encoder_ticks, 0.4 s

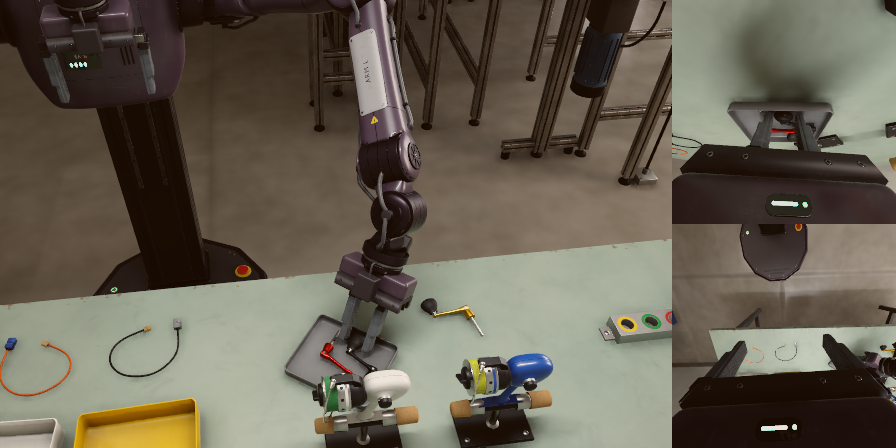R joints 148 4 -102 90 -84 57 173, 374 44 335, 0 0 -100, 0 100 0, 110. L joints -66 133 28 73 -14 32 90, 652 359 23, 38 -37 -85, 71 71 1, 31. Torso joints 682. Camera 1221 213 834, -71 14 -70, 19 98 0
3730,2095,885,3075,1094,2701,4014,110,1303,3566,2363,2874,1883,2415,3077,31,682

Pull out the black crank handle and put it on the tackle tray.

3730,2096,886,3076,1094,2701,4014,110,1387,3559,2348,2904,1833,2441,3076,31,682
